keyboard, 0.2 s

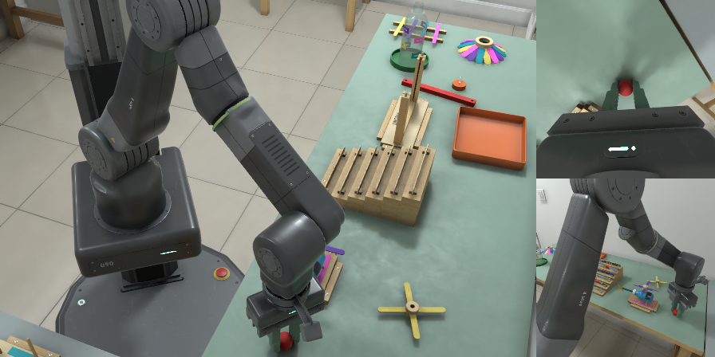R 24 867 554, 0 100 0, -89 0 -45, 25. Camera 1685, 0 68 73, 100 0 0

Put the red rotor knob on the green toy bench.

> f3 x25
